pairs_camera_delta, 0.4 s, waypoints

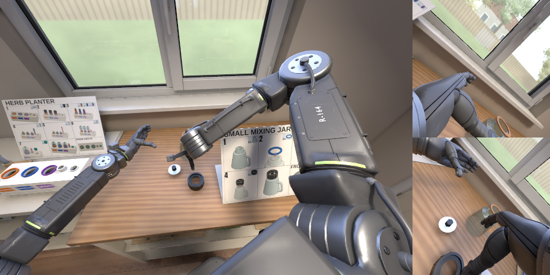R -66 82 555, 0 73 68, -30 -65 70, 81, tips 12 -10 103, 20 89 104, 6 90 105, -8 34 55, -18 33 49. L -223 -11 589, 90 -24 37, 44 61 -66, 81, tips 13 31 89, 18 -110 90, 4 -111 91, -10 -111 88, -25 -104 72. Base. Head -29 43. Camera 1375, 0 -74 -68

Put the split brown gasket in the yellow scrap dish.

R: position x=-33 y=-106 z=+62 rotation rx=-0.3 ry=-3.6 rz=-3.3 thumb thumb_x=+0 thumb_y=+0 thumb_z=+0 index index_x=+0 index_y=+0 index_z=+0 middle middle_x=+0 middle_y=+0 middle_z=+0 ring ring_x=+0 ring_y=+0 ring_z=-1 little little_x=+1 little_y=+0 little_z=+1 | L: position x=-1 y=+0 z=+1 rotation rx=-0.1 ry=+0.0 rz=-0.1 grip=-1 thumb thumb_x=-1 thumb_y=+1 thumb_z=+0 index index_x=+0 index_y=+0 index_z=+0 middle middle_x=+0 middle_y=+0 middle_z=+0 ring ring_x=+0 ring_y=+0 ring_z=+0 little little_x=-1 little_y=-2 little_z=-3 | base forward=+0 left=+0 turn_left=+0.0 | head pan=+0.2 tilt=+0.0
